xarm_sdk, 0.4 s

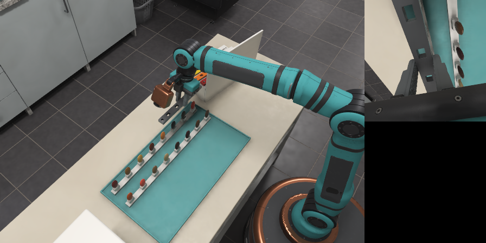R 705 212 155, -2 15 -99, -99 -11 0, 25. Base. Camera 150 753 1096, 42 -41 -81, -70 -72 0
arm.set_servo_cartesian([705.2, 212.5, 154.6, -179.9, 8.5, -83.6])
arm.set_gripper_position(195)
base.move(0.0, 0.0, 0.0)

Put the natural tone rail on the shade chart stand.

arm.set_servo_cartesian([787.3, 140.1, 160.8, -179.6, 8.5, -86.6])
arm.set_gripper_position(134)
base.move(-0.1, 0.2, 0.0)
